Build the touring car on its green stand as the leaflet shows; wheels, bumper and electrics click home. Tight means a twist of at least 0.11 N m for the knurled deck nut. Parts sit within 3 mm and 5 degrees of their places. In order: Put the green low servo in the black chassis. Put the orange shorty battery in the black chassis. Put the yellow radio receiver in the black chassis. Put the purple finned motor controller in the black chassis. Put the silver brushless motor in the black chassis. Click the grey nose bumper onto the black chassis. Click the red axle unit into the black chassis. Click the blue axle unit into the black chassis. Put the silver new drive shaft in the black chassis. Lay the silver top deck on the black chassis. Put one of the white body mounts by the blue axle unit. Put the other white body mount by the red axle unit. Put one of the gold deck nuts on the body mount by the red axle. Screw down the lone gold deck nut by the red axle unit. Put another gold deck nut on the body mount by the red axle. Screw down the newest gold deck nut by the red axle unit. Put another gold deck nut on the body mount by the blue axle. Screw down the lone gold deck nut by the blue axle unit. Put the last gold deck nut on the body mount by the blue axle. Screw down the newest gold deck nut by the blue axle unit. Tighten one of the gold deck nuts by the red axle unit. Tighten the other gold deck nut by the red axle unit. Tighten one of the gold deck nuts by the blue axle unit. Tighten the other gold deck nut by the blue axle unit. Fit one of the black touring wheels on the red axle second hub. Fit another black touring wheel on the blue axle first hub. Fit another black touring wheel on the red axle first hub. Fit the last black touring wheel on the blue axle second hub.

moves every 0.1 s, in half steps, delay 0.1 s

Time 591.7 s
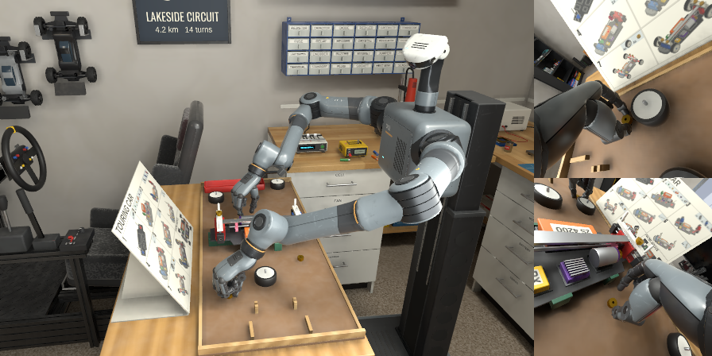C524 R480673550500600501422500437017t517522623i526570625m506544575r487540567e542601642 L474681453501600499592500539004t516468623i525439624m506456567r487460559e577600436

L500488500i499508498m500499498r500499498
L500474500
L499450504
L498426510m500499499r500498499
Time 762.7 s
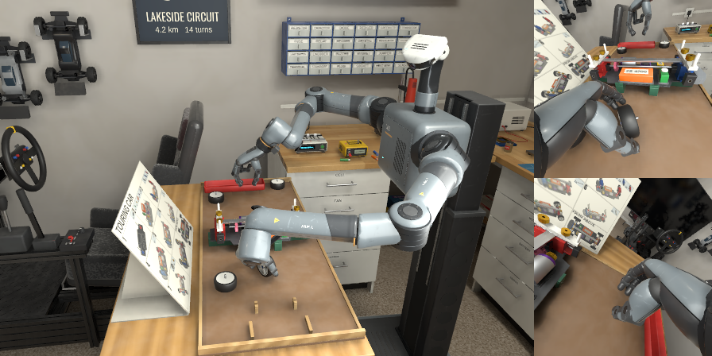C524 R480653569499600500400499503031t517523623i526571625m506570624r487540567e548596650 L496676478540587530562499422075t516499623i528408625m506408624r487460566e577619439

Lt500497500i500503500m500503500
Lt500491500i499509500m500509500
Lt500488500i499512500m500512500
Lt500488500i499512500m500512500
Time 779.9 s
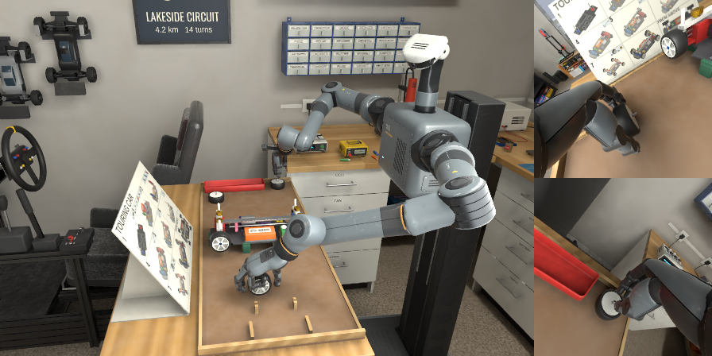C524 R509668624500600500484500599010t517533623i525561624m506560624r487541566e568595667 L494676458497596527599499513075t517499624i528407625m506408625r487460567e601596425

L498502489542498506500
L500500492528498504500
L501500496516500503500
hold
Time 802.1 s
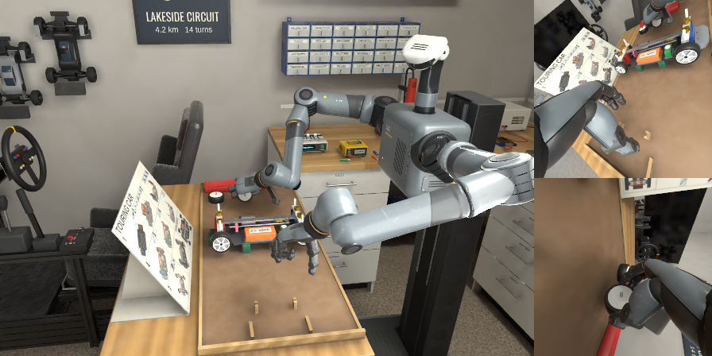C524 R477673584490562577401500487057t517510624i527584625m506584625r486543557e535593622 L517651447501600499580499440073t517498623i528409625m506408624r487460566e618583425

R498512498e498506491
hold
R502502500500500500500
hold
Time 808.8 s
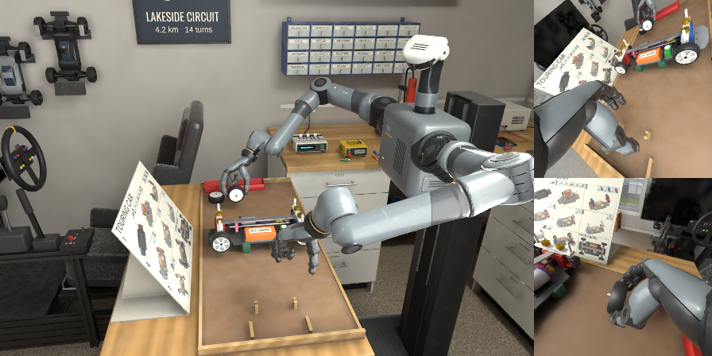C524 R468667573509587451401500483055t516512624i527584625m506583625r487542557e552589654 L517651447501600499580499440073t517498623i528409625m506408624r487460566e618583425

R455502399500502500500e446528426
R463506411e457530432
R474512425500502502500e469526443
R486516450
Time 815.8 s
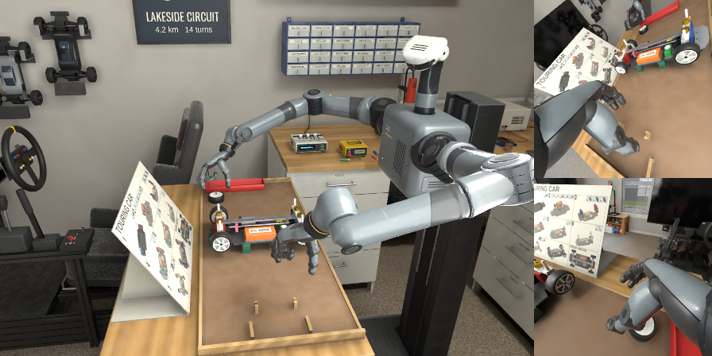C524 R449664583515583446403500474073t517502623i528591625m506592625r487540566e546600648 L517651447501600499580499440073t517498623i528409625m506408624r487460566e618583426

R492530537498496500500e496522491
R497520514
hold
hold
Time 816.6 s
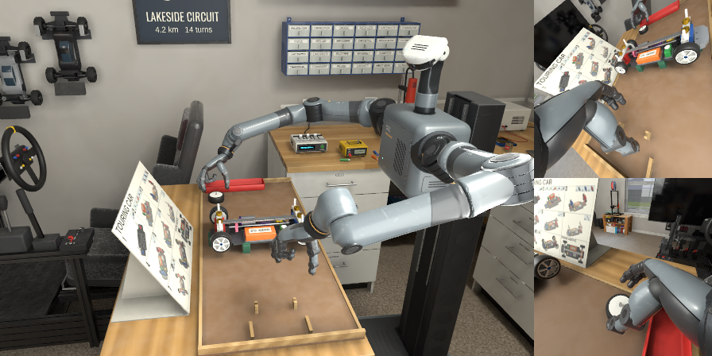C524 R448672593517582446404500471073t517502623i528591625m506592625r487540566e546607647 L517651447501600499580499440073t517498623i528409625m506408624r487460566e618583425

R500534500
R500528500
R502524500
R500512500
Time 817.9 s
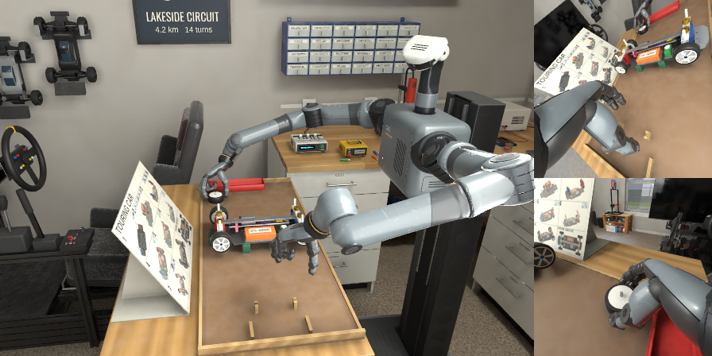C524 R448679593517582445404500471058t517511624i527586625m506586625r487540565e546612645 L517651447501600499580499440073t517498623i528409625m506408624r487460566e618583425

Rt501518498i499489500m500489499r500500497
Ri499489499r500500497
Rr500500497
Rr500500497
R500500500
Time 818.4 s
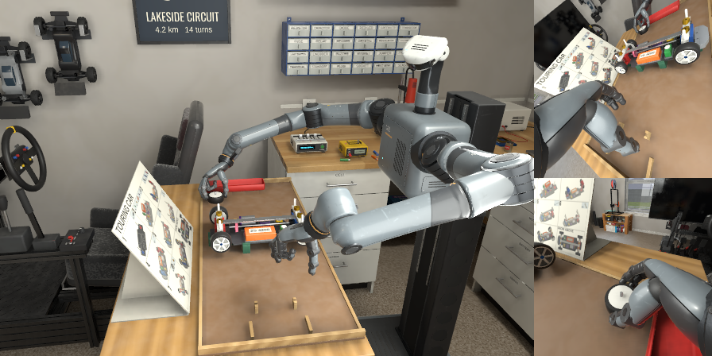C524 R448679593517582446404500471057t517511624i527584625m506585625r487540560e545612645 L517651447501600499580499440073t517498623i528409625m506408624r487460566e618583425

R500490500
R502478498504500501500r500501498
R509468496515500505500
R518468491527502508500
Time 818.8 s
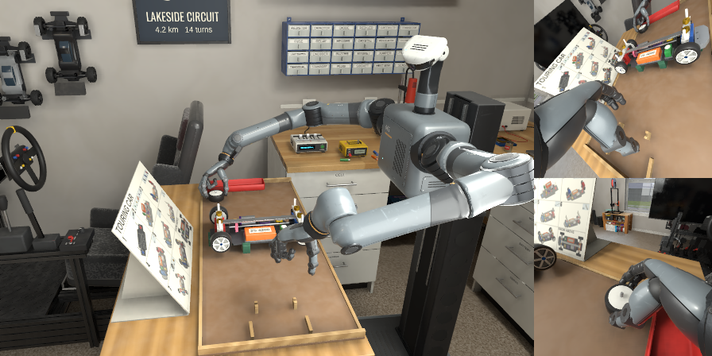C524 R449676593516585450404500471057t516511624i527584625m506584625r487541557e546608647 L517651447501600499580498440073t517498623i528409625m506408624r487460566e618583426

R529474488539504510500t502519498r500501499e509408516 Le500500500
R534482484546504513500e502396500
R536486485548504514500
R536492483549504512500
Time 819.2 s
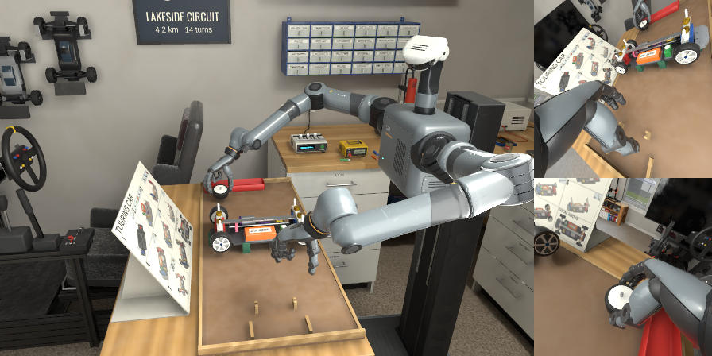C524 R454672591508596475404500473057t517511624i527584625m506584625r487542557e547593649 L517651447501600499580499440073t517498623i528409625m506408624r487460566e618583426

R534496484549504512500
R536498483554504513500
R539498479562506515500
R541500478566506515500e468488447
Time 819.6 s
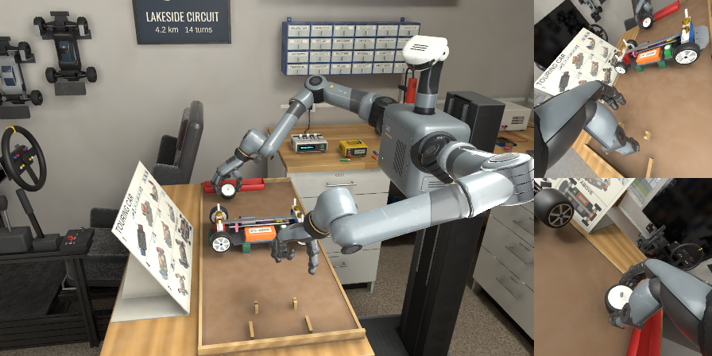C524 R462671589497599513403501476057t517511624i527584625m506584625r487542557e547585647 L517651447501600499580498440073t517498623i528409625m506408624r487460566e618583426

R541504478567506513500e461492431
R541508480567506511500e458498416
R540512482567506511500e459506408
R536514483559504510500e465516409
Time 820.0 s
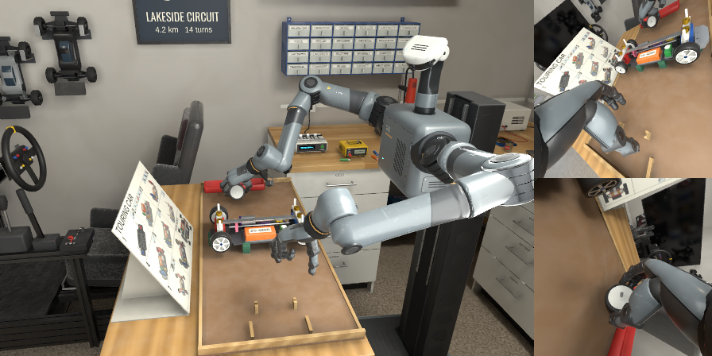C524 R470672586488581558402500481057t517511624i527584625m506584625r487542557e540583634 L517651447501600499580499440073t517498623i528409625m506408624r487460566e618583426

R529518486549504508500e473524419
R520522490534504505500
R511524496518502502500
R506516499508500500500
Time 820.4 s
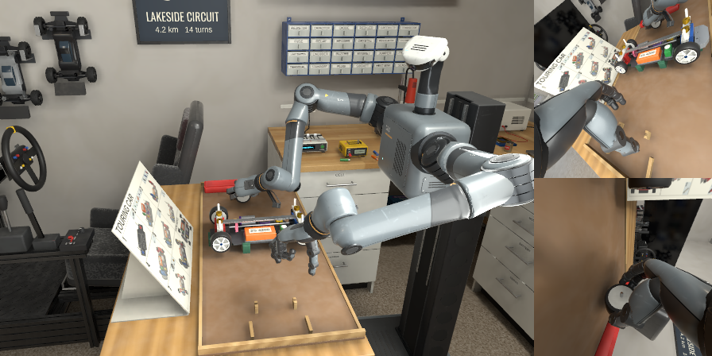C524 R476675584486559580401499483057t517511624i527584625m506584625r487542557e534588617 L517652447501600499580499440073t517498623i528409625m506408624r487460566e618583426

hold
R502504502
hold
hold
Rt501511499i500495500m500495499
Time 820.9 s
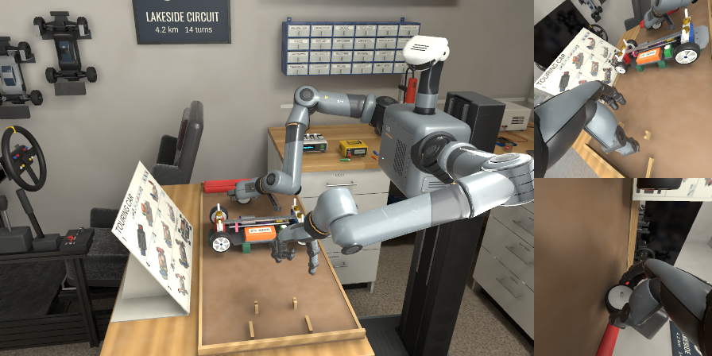C524 R476676584486557581401500483057t516511624i527584624m506584625r487542557e534590616 L517651447501600499580499440073t517498623i528409625m506408624r487460566e618583426

Rt500501500i500499500m500499500
Rt500499500i500501500m500501500
Rt500499500i500502500m500502500
Rt500499500i500502500m500502500
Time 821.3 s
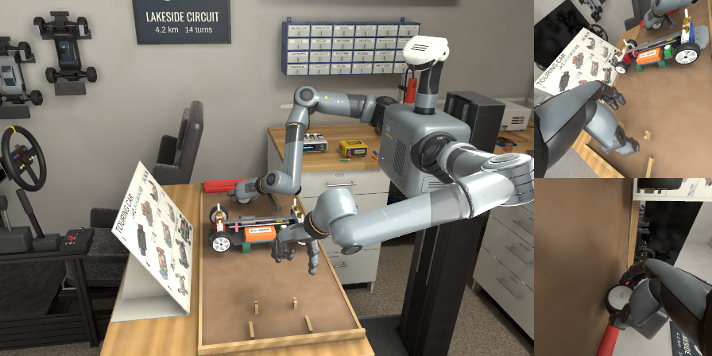C524 R476676584486557581401500483060t516509624i527585625m506586625r487542557e534590616 L517651447501600499580499440073t517498623i528409625m506408624r487460566e618583426

Rt500498500i500503500m500503500
Rt501491500i501507500m500507500r500499503
Ri501507500m500507500r500499505
Rr500499505
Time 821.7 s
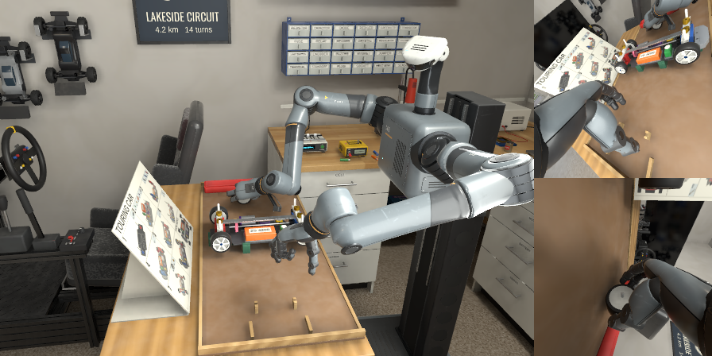C524 R476677584486557581401500483070t516504624i528590625m506591625r487541558e534590616 L517651447501600499580499440073t517498623i528409625m506408624r487460566e618583426

Rr500499506
Ri500501500r500499505
Rr500500504
hold
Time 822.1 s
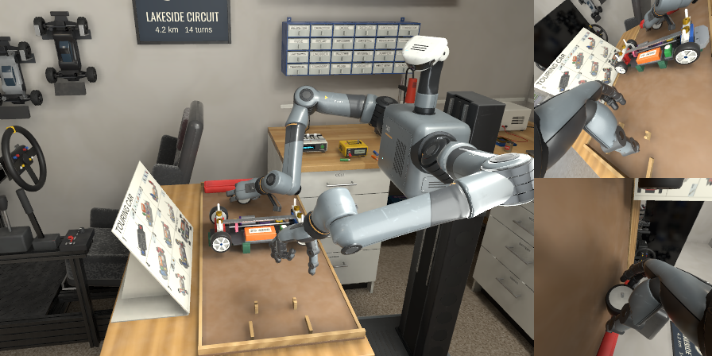C524 R476677584486557581401500483078t517500624i528594625m506594625r487540565e534590616 L517651447501600499580499440073t517498623i528409625m506408624r487460566e618583426

Rr500500501
Rr500500501
R500500500498500500500t500501500i500499500m500499500
R500498502490500498500t500507501i500496501m500496500r500500499
R499496504478500496500t500502500i500498500m500499500r500500501
R498496508466500495500t500508501i500495501m500496500r500500499
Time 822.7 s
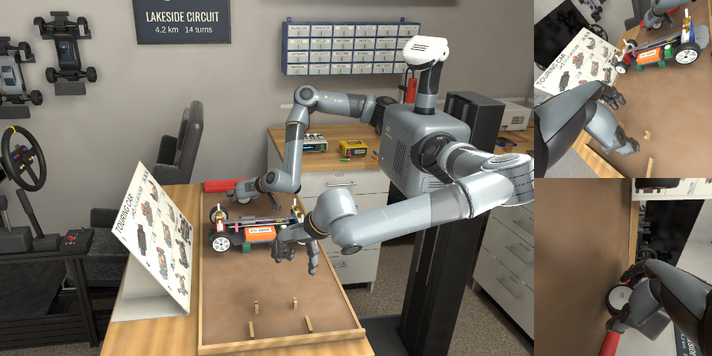C524 R476677584487561578401500483073t517502624i528592625m506592625r487540566e534589617 L517651447501600499580499440073t517498623i528409625m506408624r487460566e618583426

R498494512453500492500t500498500i500501500m500501500r500500501
R499494514441500490500e536478593
R497492516435500491500t500496499e546482597
R497494516433500490500e552492594
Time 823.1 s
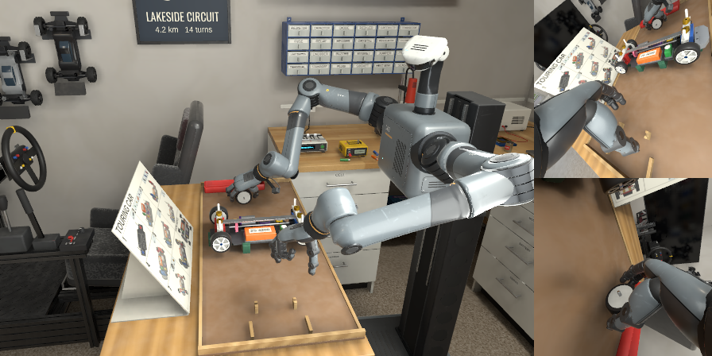C524 R476676585491586550402500483073t517502624i528592625m506592625r487540567e539586632 L517651447501600499580499440073t517498623i528409625m506408624r487460566e618583426

R497498516433500489500
R497496516433500489500
R497498516431500490500
R496500518431500490500
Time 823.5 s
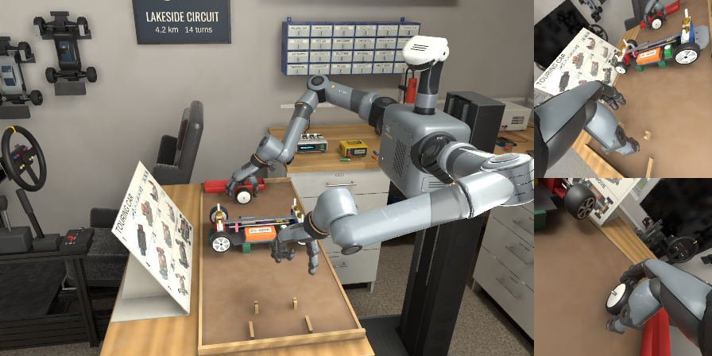C524 R475676587500600504402500482074t517501624i528592625m506592625r487540567e550586651 L517651447501600499580499440073t517498623i528409625m506408624r487460566e618583426

R496502518437500489500
R497502514445500491500
R496502509455500493500
R496500507470500496500
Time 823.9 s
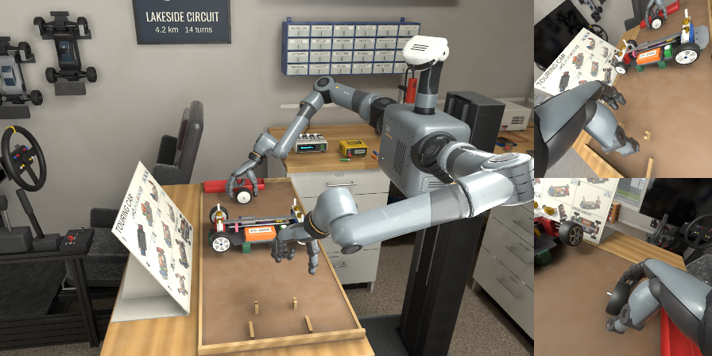C524 R475676588507592461402500482074t517501624i528592625m506593625r487540567e559589660 L517651447501600499580499440073t517498623i528409625m506408624r487460566e618583426

R499498504484500499500
R500500502492500498500
R500502502
hold
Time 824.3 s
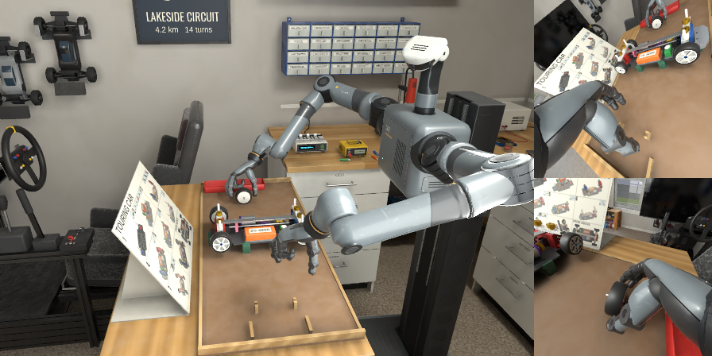C524 R475676589509587451402500482074t517501624i528592625m506593625r487540567e559588660 L517651447501600499580499440073t517498623i528409625m506408624r487460566e618583426

hold
hold
R502500498500502500500
R503498496t500503500i500499500m500497500
Rt500509500i499494500m500492500
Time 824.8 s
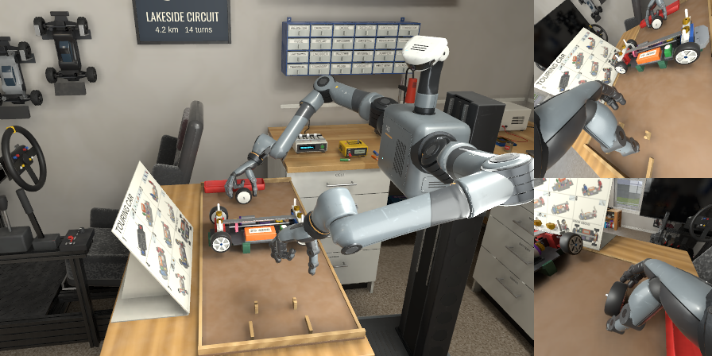C524 R475676589509587451402500482074t517501624i528592625m506592625r487540567e559589661 L517651447501600499580499440073t517498623i528409625m506408624r487460566e618583426

Rt500513500i499490500m500488500
Rt500512500i499490500m500488500
Rt500510500i499490500m500490500
Rt501514499i500496500m500494499r500500498
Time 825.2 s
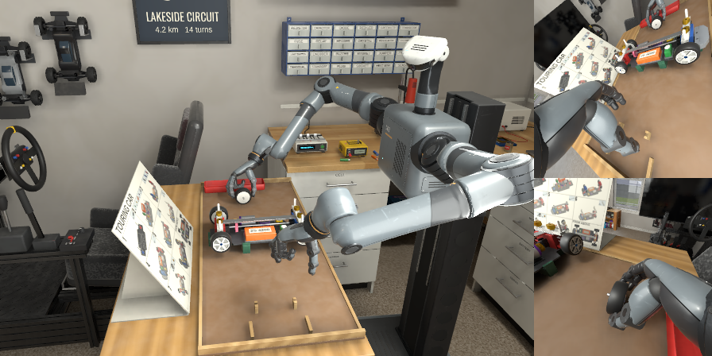C524 R475675588509587451402500482058t517509624i527585625m506583625r487540567e559589661 L517651447501600499580499440073t517498623i528409625m506408624r487460566e618583426

Rt502531495i499489499m500488497r500500497
Rt504545488i499482497m500482494
Rm500480494r500500497
Rt505544487i498477496m500477493r500500497
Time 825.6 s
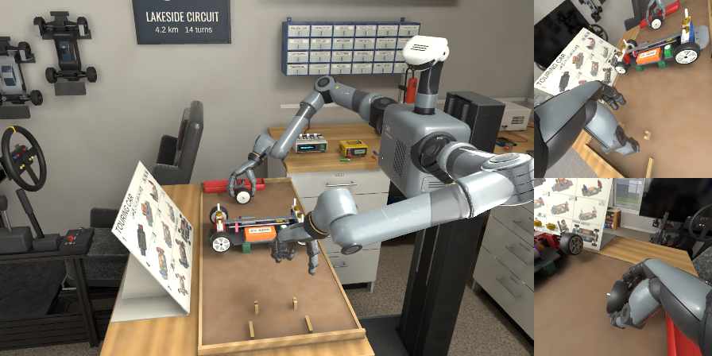C524 R475675588509587451402500482055t516512624i527585625m506583625r487540565e559589661 L517651447501600499580499440073t517498623i528409625m506408624r487460566e618583426

Rr500500497
R502500500r500500497
Rm500477494r500500497
R500498500
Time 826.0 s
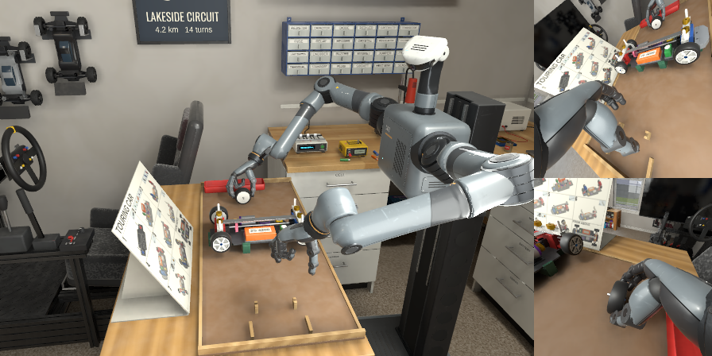C524 R475675588509587451402500482055t516512624i527584625m506583624r487540561e559589661 L517651447501600499580499440073t517498623i528409625m506408624r487460566e618583426

R500488500t506543487r500501497
R502474498
R514466491e511478504
R533464478e525490517
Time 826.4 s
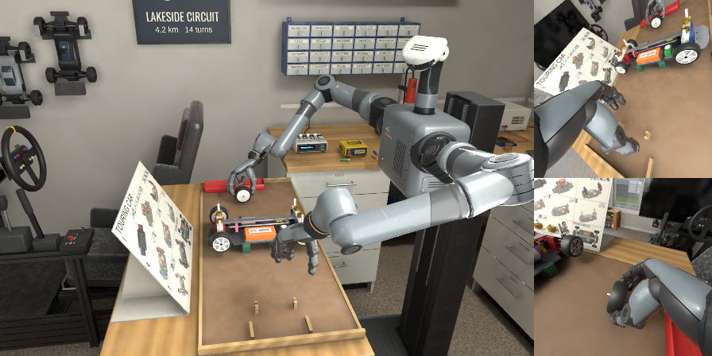C524 R475673588509587451402500483055t516512624i527584625m506583624r487541558e560586661 L517651447501600499580499440073t517498623i528409625m506408624r487460566e618583426

R561472461r500501499e537514530
R584482446500502500500e540524533
R597488434
R603492427
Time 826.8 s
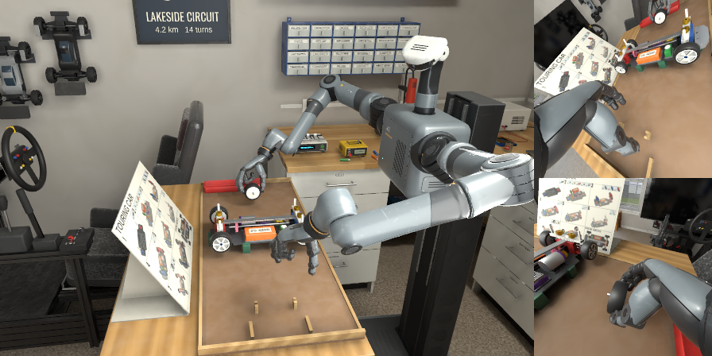C524 R487667581508587451401500483055t516512624i527584625m506583624r487542557e567588666 L517651447501600499580499440073t517498623i528409625m506408624r487460566e618583426

R605500423498500500500
R601504424
R590508430
R571512439500502498500
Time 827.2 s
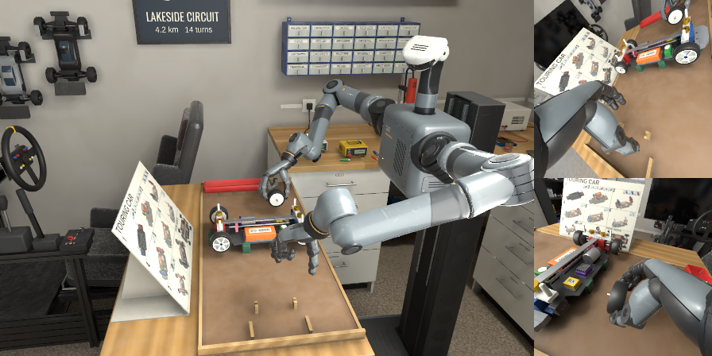C524 R509666565507587451401499485055t516512624i527584625m506583624r486542556e570594668 L517651447501600499580499440073t517498623i528409625m506408624r487460566e618583426

R546514452e470526486
R522514470
R507508485
R503504495
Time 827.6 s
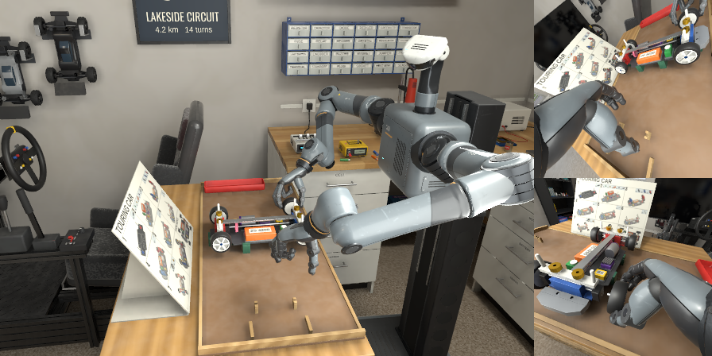C524 R520668555507587450401500486055t516512624i527584625m506583624r486542556e565600666 L517651447501600499580499440073t517498623i528409625m506408624r487460566e618583425

Rt507543487r500501500
hold
hold
hold
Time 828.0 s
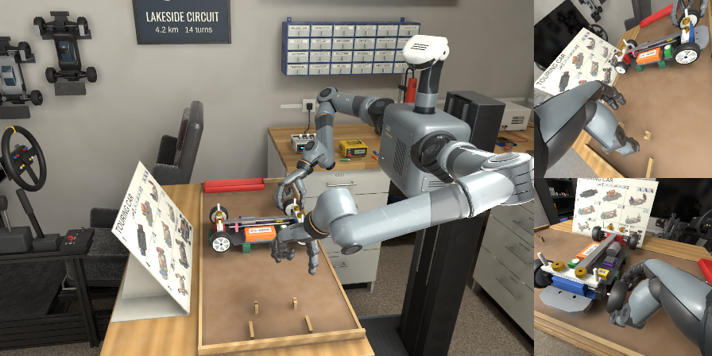C524 R520668554507587450401500486055t517512624i527584625m506582624r486543556e564601665 L517651447501600499580499440073t517498623i528409625m506408624r487460566e618583425

R499502496500498502500
R500502492
R500500490
R500498490
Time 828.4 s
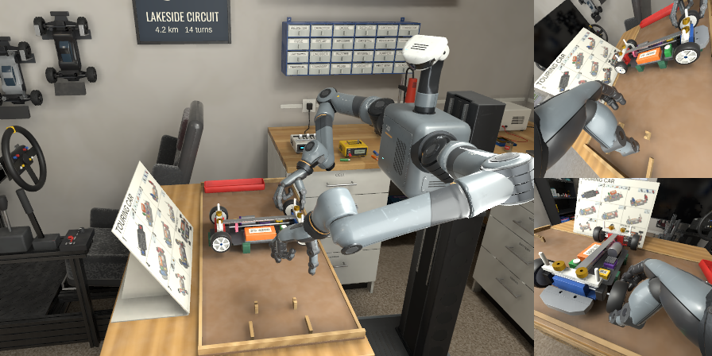C524 R520669553507586450401499485055t518512624i527584625m506582624r486543556e564602665 L517651447501600499580499440073t517498623i528409625m506408624r487460566e618583425

R502500490
R502500488
R503500486
R500500500
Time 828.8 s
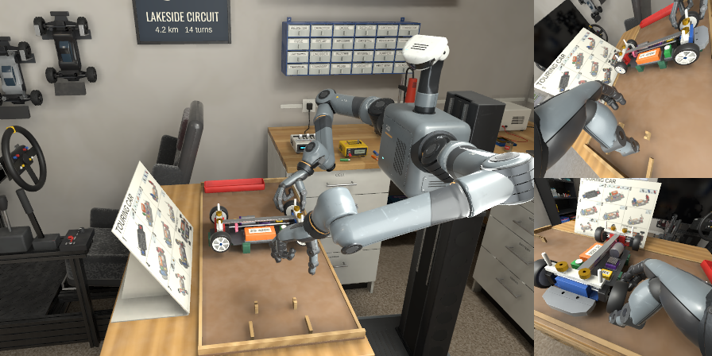C524 R521669551507586450401499485055t517512624i527584625m506582624r486543556e562603664 L517651447501600499580499440073t517498623i528409625m506408624r487460566e618583426

R497500505
hold
hold
hold
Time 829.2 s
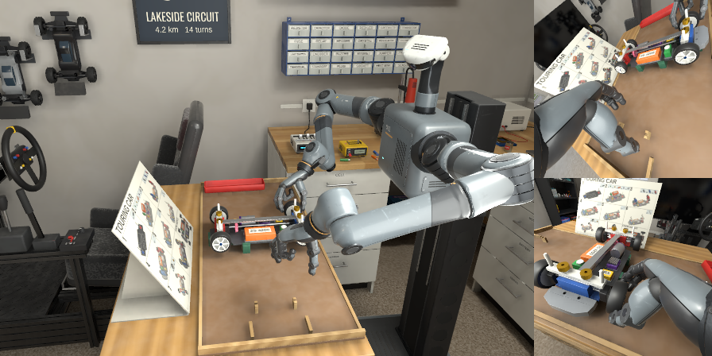C524 R521669551507586450401499485055t517512624i527584625m506582625r486543556e562603664 L517651447501600499580499440073t517498623i528409625m506408624r487460566e618583425

hold
hold
R498498500
R498496498498502498500
R501496496498504498500
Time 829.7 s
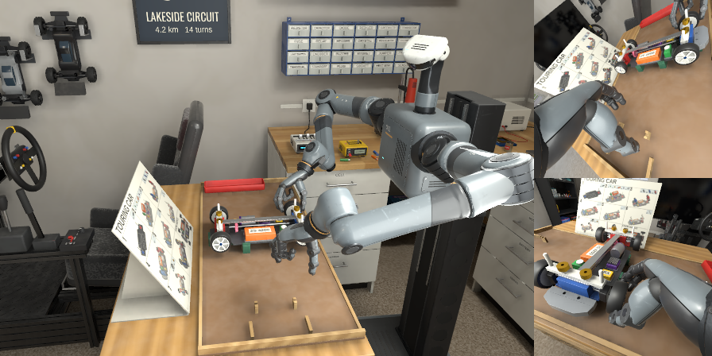C524 R521669551507586450401499485055t517512624i527584625m506582625r486543556e562603664 L517651447501600499580499440073t517498623i528409625m506408624r487460566e618583425

R503498496
R502500498
R502502498
R500504498
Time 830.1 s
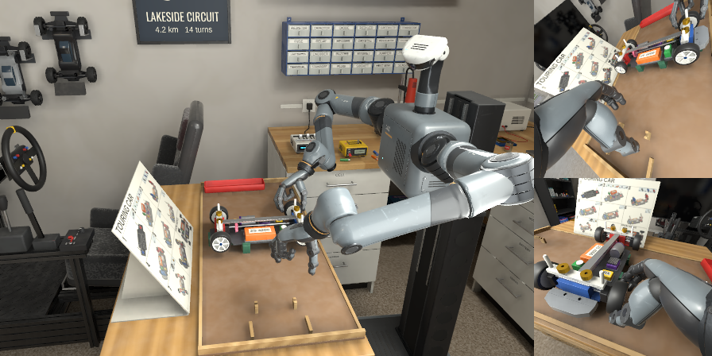C524 R521668551507586450401500486055t517512624i527584625m506582624r486543556e562603664 L517651447501600499580499440073t517498623i528409625m506408624r487460566e618583426

R498504500
R496502499t504544486i498478497m500479494
R494500499
R494498499
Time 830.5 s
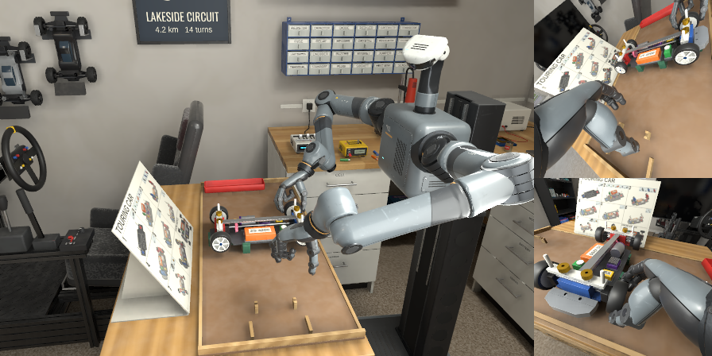C524 R521669550507586449401500486055t517512624i527584625m506582624r486543556e562603663 L517651447501600499580499440073t517498623i528409625m506408624r487460566e618583425

R496498499
R498496500
hold
R500498500
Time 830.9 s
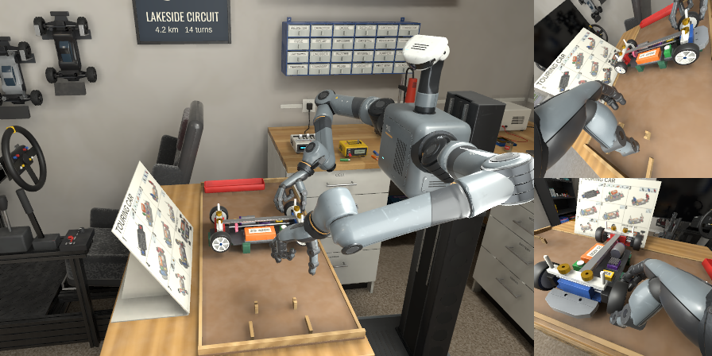C524 R521668550507586449401500486055t516512623i527584625m506582624r486543556e562603663 L517651447501600499580499440073t517498623i528409625m506408624r487460566e618583425

R500500500
R500502498
R501502496
R499500494
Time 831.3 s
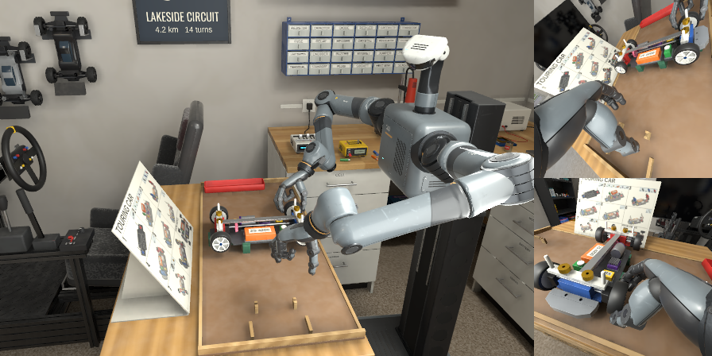C524 R521669550507586449401500486055t516512623i527584625m506582624r486543556e561603663 L517651447501600499580499440073t517498623i528409625m506408624r487460566e618583425

R499500494
R501500494
hold
hold
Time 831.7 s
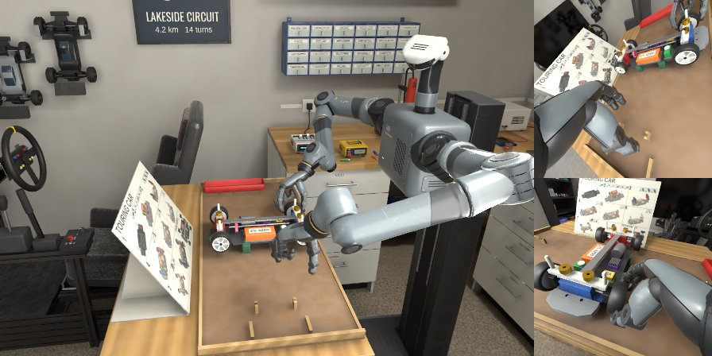C524 R521668549507586450401500487055t516512623i527584625m506582624r486543556e561604663 L517651447501600499580499440073t517498623i528409625m506408624r487460566e618583426

R501500494
R502500488t507544487
R504500480
R505500475
R508500471
